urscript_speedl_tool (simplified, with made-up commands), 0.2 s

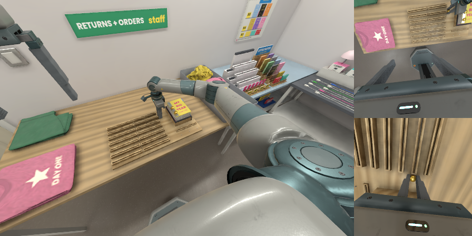R -123 632 582, 0 100 0, -45 0 89, 21. L -325 184 209, 0 100 0, 89 0 46, 128. Base. Camera 1463, 0 75 66, 100 0 0

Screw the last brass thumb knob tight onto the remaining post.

right: speedl(in_tool([0.004, -0.001, -0.117, -0.02, -0.01, -0.36]), a=5)
right: rq_move(225)
left: speedl(in_tool([0.000, 0.000, 0.000, 0.00, 0.00, 0.00]), a=5)
left: rq_move(0)
set_base([0.000, 0.000, 0.00])
